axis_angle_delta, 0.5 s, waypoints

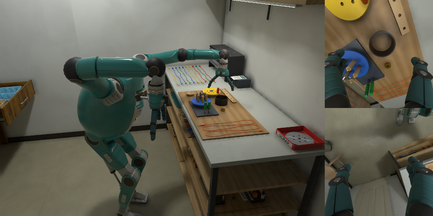R 368 -485 295, 0 0 -100, 0 100 0, 126, tips 0 -75 146, 12 74 147, -12 74 147. L 621 364 134, 0 -1 -100, 97 -23 0, 126, tips 0 83 141, 12 -82 142, -12 -82 141. Base. Camera 569 -1283 785, -20 87 -45, 98 21 -2

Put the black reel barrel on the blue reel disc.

right position: -0.1 0.1 0.1
left position: 1.2 0.7 -4.0; rotation: 0.61 -0.53 -0.58 0.8; thumb: 0.0 0.1 -0.1; index: 0.0 0.0 0.0; middle: 0.0 0.0 0.0
base: 0.1 0.0 0.0
